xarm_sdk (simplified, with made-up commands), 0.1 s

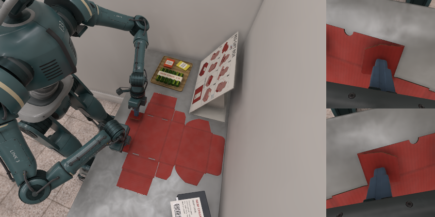R 350 -85 779, -1 21 -98, -1 98 21, 0. L 349 87 781, 0 -23 -97, 0 97 -23, 0. Base. Camera 595 -441 1658, -12 56 -82, 96 27 5
right.set_servo_cartesian([349.7, -84.6, 779.2, 167.8, -0.5, -179.5])
right.set_gripper_position(0)
left.set_servo_cartesian([348.5, 87.1, 781.0, -166.8, 0.0, 179.9])
left.set_gripper_position(0)
base.move(0.0, 0.0, 0.0)

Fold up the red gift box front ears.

right.set_servo_cartesian([349.6, -77.2, 771.1, 172.3, -0.6, -179.5])
left.set_servo_cartesian([348.5, 80.2, 772.8, -171.3, 0.4, 179.9])
base.move(-0.2, -0.2, 0.0)
